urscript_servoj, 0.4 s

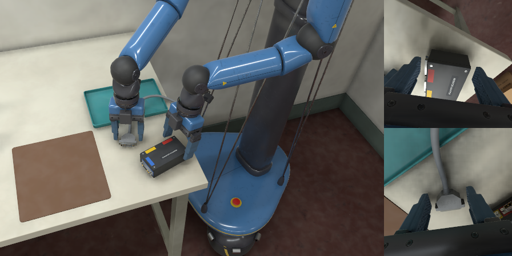R joints -28 24 45 5 -62 -33, 504 27 20, 6 12 -99, -85 52 1, 62. L joints -16 -9 91 -5 -71 23, 403 143 46, 20 2 -98, -10 99 0, 90. Torso joints 845. Camera 805 741 915, -40 -54 -74, -85 52 8
servoj([-0.4849, 0.4177, 0.7792, 0.0845, -1.0873, -0.5693]) # right
rq_move(87) # right
servoj([-0.2734, -0.1599, 1.5950, -0.0814, -1.2462, 0.3938]) # left
rq_move(11) # left
set_torso([0.845])

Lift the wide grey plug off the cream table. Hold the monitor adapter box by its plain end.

servoj([-0.4890, 0.4363, 0.7309, 0.0773, -1.0612, -0.5579]) # right
servoj([-0.2611, -0.1428, 1.5683, -0.0640, -1.2586, 0.3779]) # left
